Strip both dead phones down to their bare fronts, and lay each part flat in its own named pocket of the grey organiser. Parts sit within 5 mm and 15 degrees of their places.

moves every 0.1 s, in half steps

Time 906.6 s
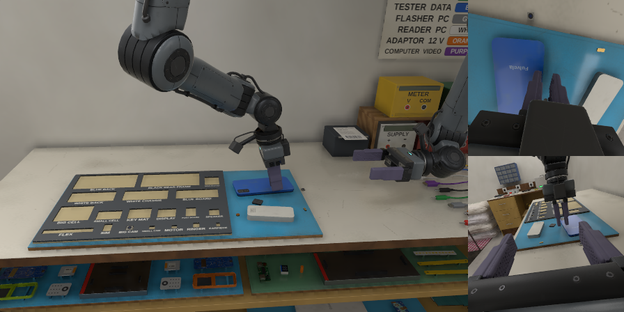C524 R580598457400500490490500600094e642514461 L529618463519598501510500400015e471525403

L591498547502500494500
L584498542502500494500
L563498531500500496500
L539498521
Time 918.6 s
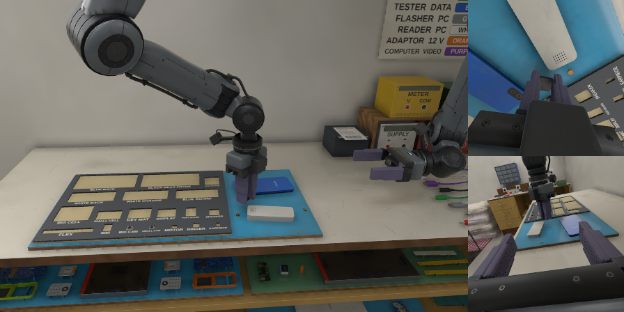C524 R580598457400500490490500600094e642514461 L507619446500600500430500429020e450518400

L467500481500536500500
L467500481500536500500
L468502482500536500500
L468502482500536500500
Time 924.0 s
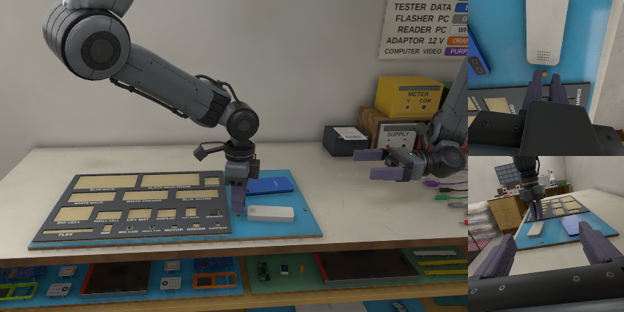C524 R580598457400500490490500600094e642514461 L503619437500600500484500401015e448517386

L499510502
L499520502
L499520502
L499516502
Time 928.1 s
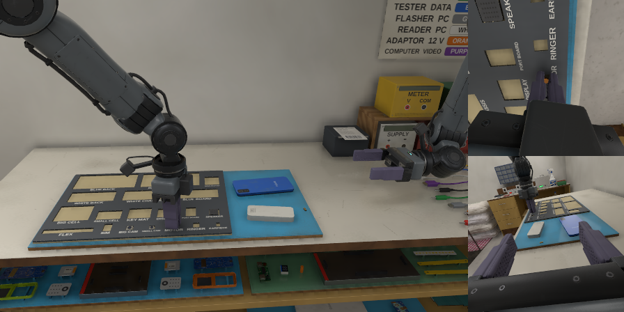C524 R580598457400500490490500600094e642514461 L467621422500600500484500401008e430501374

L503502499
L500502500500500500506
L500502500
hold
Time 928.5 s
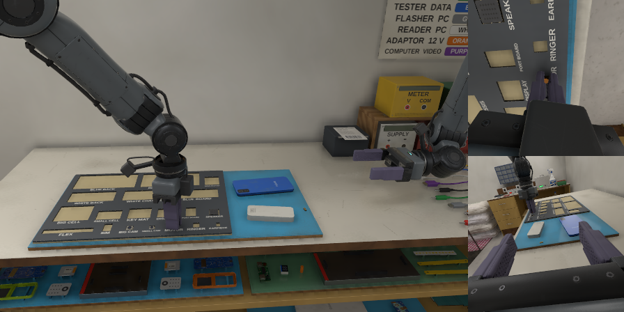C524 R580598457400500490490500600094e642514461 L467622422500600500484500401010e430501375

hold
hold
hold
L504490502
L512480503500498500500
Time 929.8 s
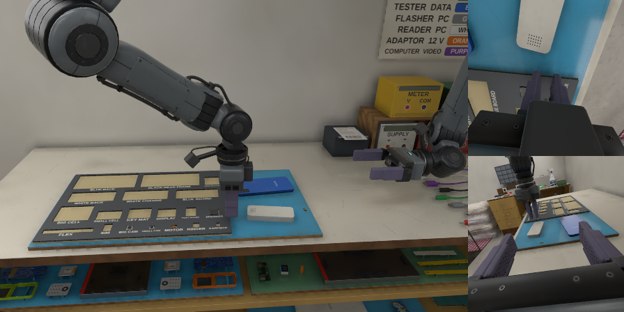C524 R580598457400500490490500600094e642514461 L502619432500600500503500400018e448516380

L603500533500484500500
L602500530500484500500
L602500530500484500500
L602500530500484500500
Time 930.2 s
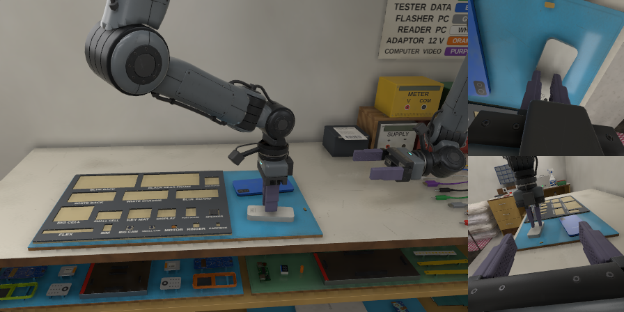C524 R580598457400500490490500600094e642514461 L522619438500600500514500401018e464524387

L598500531500484500500
L590498528500486500500
L568498520500490500500
L543500512500494500500
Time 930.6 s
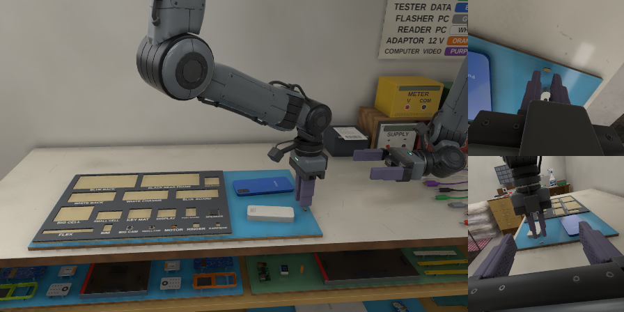C524 R580598457400500490490500600094e642514461 L544619445500600499525499403018e479527395

L517500505500496500500
L504500502
hold
hold
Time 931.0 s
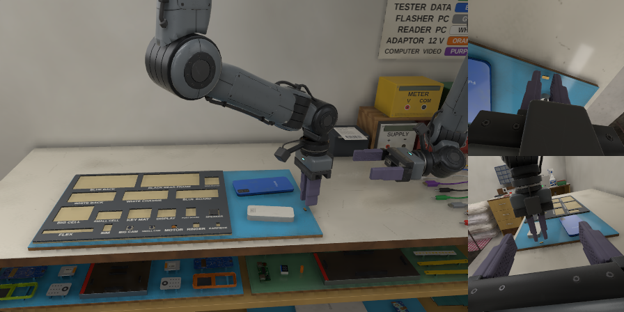C524 R580598457400500490490500600094e642514461 L546619445500600499527499404018e481527396

L501512498500508500500
L499522497500514500500
L498522499503510499500
L498516499
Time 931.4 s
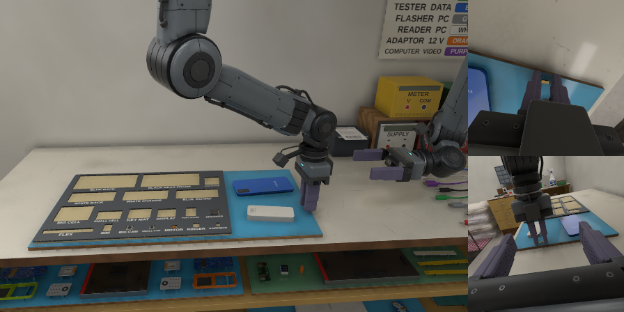C524 R580598457400500490490500600094e642514461 L546623445500600500521500402018e481527398

L499512497500502500500
L502506501
hold
hold
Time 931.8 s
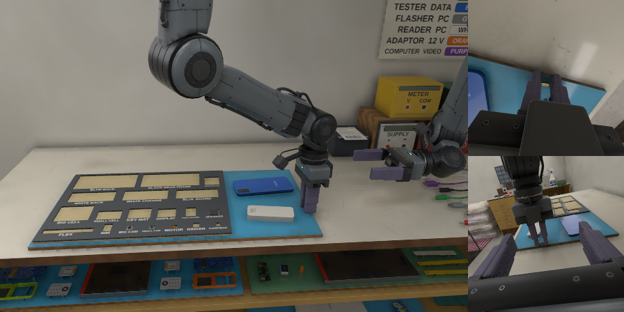C524 R580598457400500490490500600094e642514461 L547624445500600500520500402018e481527399

L499500497500500500492
hold
L500502500
hold
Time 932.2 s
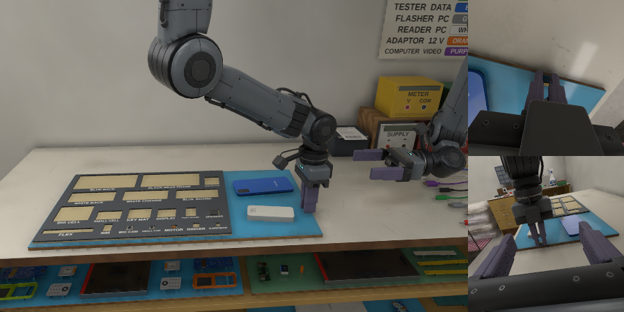C524 R580598457400500490490500600094e642514461 L546624445500600500520500402011e481527399

hold
hold
L500494500
L500488500
L500480500
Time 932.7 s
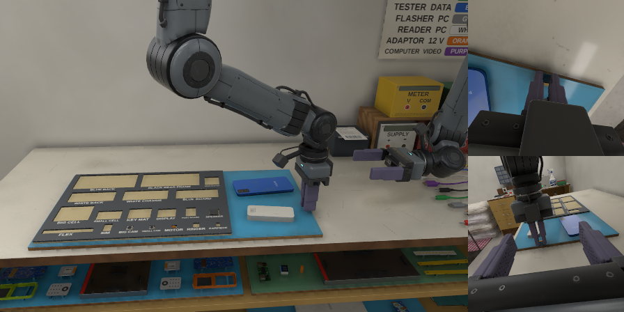C524 R580598457400500490490500600094e642514461 L546622445500600500520500402011e480527399

L496476498
L483480493
L464490487
L438498478500504500500
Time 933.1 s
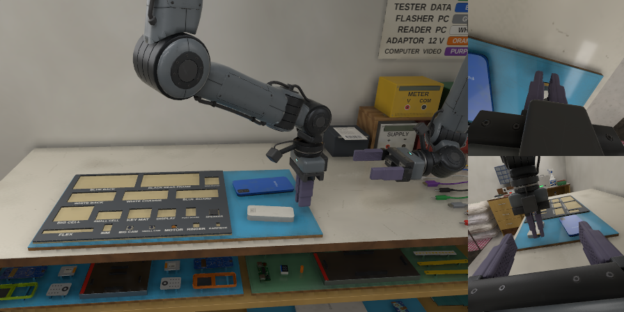C524 R580598457400500490490500600094e642514461 L541619443500600500519500402011e476527395

L417500469500506500500
L405502464500506500500
L403502463500506500500
L401502462500506500500
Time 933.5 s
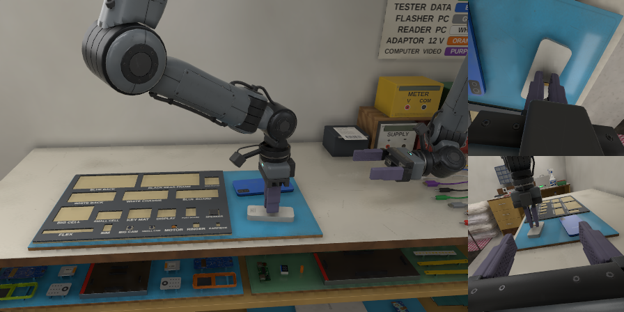C524 R580598457400500490490500600094e642514461 L520619435500600500515500401011e461523386

L401502462500504500500
L404502461500506500500
L406502465500506500500
L423506472
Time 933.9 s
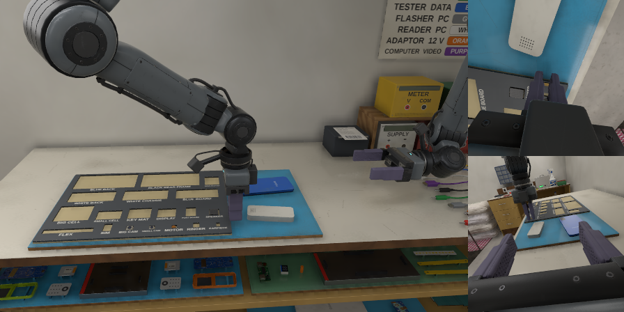C524 R580598457400500490490500600094e642514461 L502619428500600500511500401011e446515377

L444510478500502500500
L470510489500502500500
L486510496
hold
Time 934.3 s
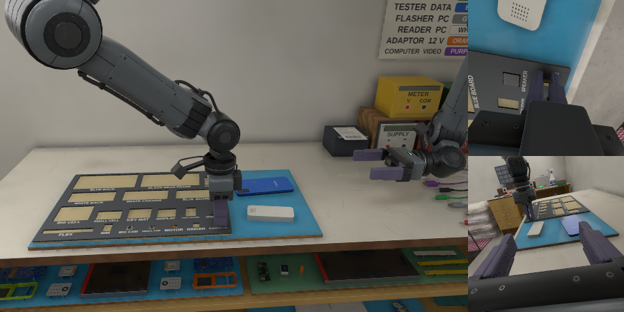C524 R580598457400500490490500600094e642514461 L493621425500600500510500401011e442512376

L500502500499500502500
hold
hold
L501502498
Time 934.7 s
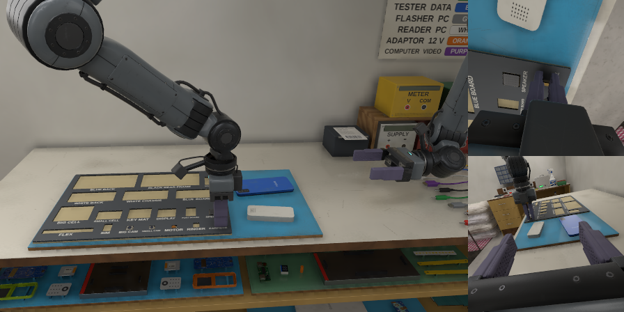C524 R580598457400500490490500600094e642514461 L493621425500600500510500401011e442512376

L503502499
L502502501
L502504501501500498506
hold
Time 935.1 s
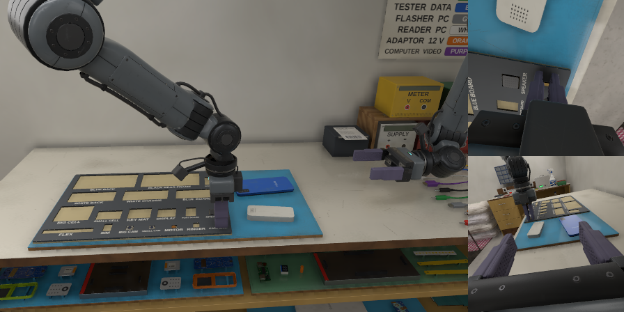C524 R580598457400500490490500600094e642514461 L494622425500600500510500401011e443512376

hold
hold
hold
hold
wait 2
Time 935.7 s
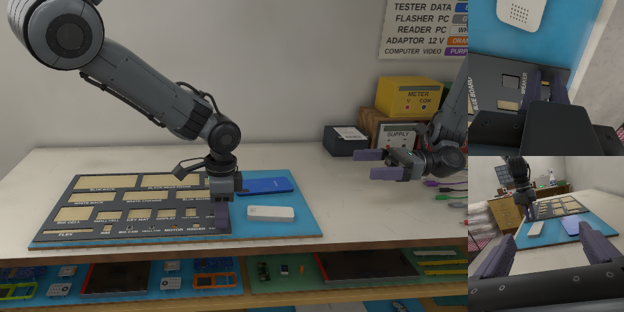C524 R580598457400500490490500600094e642514461 L494622425500600500510500401017e443512376

R492502499 L502490501
R479504498 L503482508
R461506494 L511482526
R447508493 L524486547500498500540
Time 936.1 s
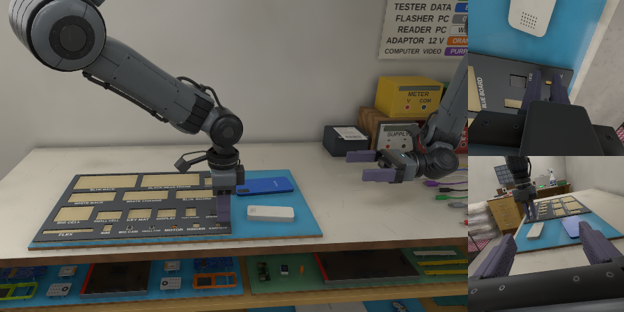C524 R574599456400500490490500600094e640516460 L496619429501600500510500401017e443512376

R440510494 L538490568500496500540
R440512494 L545494582500494500540
R440512494 L545494589499494502540
R444510494 L545494589499494502540
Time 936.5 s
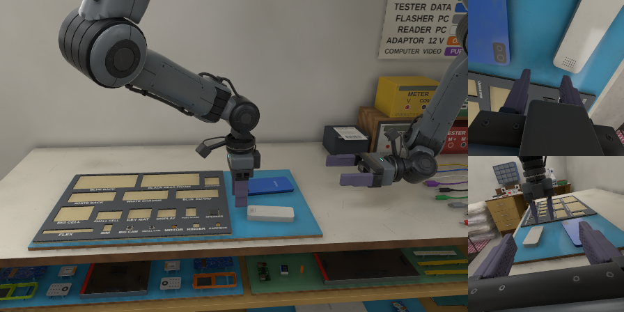C524 R561601455400500490490500600094e634519457 L505617447500600500514500401053e454520386

R457508495 L547494589500494500540
R473506497 L548494586500496500530
L545494584500496500500
R498500499 L540496576500496500500
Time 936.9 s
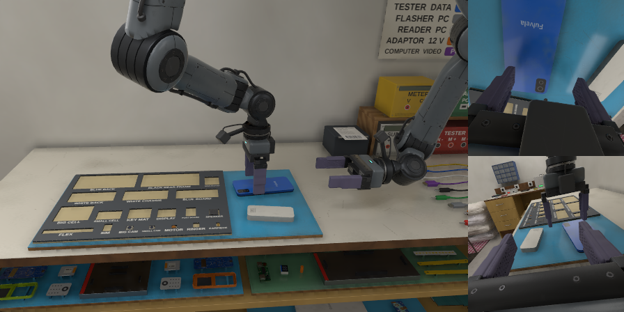C524 R556602454400500490490500600094e630521456 L515616465500600500518500402091e467525399

L531496555500496500500
L519496532
L506498516
hold
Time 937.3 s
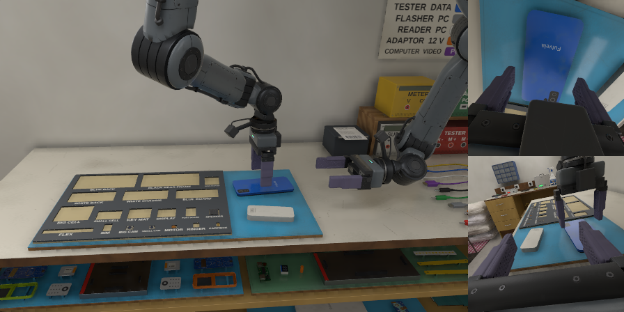C524 R556602454400500490490500600094e630521456 L519616472500600500519500402091e473525407

hold
hold
hold
L498510499
L498518499
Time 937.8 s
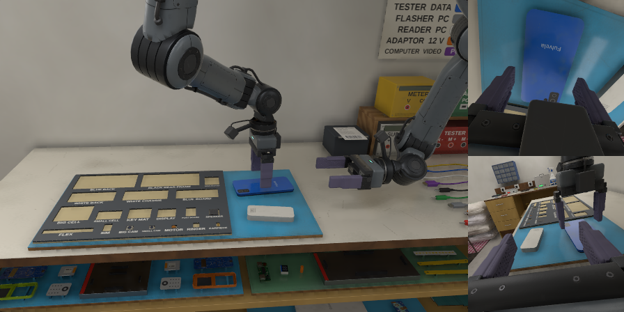C524 R556602454400500490490500600094e630521456 L518617471500600500519500402091e473525407

L498522499500498500500
L500524500
L498520499
L500514500
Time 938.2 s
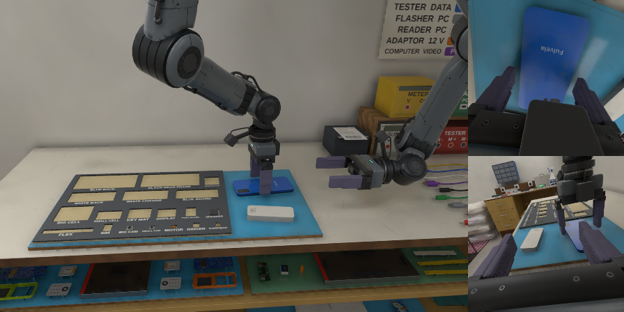C524 R556602454400500490490500600094e630521456 L518622471500600500520500402091e473525409

L500510500
hold
L500502500
L500500500500500500480
L500500500
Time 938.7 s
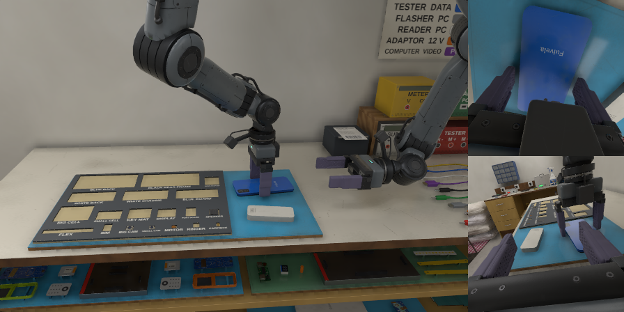C524 R556602454400500490490500600094e630521456 L518623471500600500520500402091e473525409

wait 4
L500500500500500500492
hold
hold
L500488500
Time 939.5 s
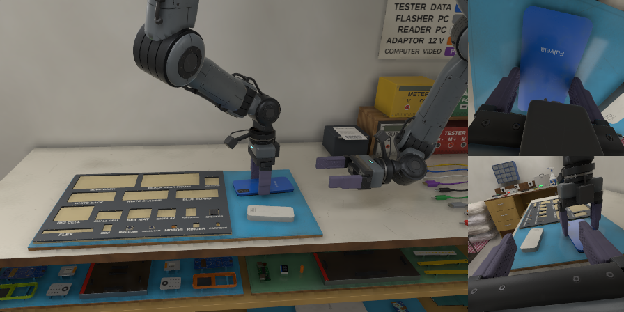C524 R556602454400500490490500600094e630521456 L518623471500600500520500402076e473525410

L502472496
L508456486500502500500
L515446469500504500500
L524442454500506500500
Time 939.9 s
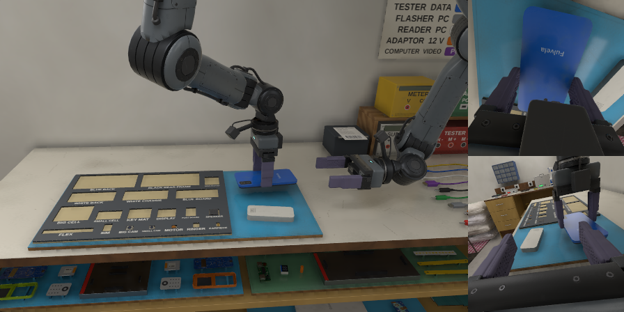C524 R556602454400500490490500600094e630521456 L520614468500600500519500402076e472526404

L531442442500508500500
L533442438500510500500
R498500499 L531444442500510500500
R489500500 L523458456
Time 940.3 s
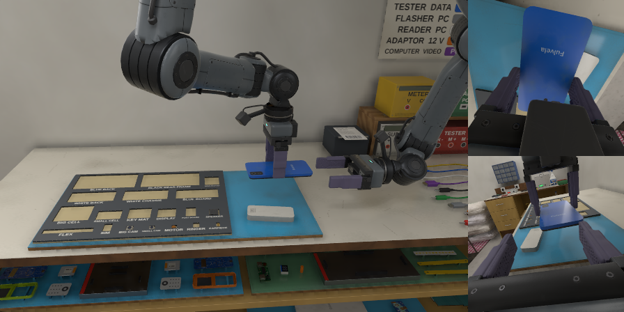C524 R556602454400500490490500600094e630521456 L527601455500600501512501401076e473526391

R477500499 L516474472497504501500
R458500497 L507488488
R444500494
R436500492
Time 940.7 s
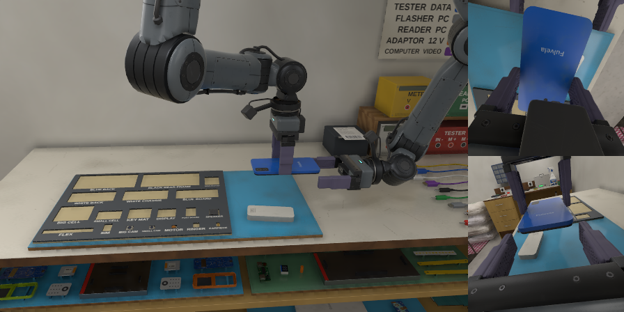C524 R547602453400500490490500600094e627522454 L529598451500600499510500400076e476526387

R437500495
R453500498
R470502498
R487502499
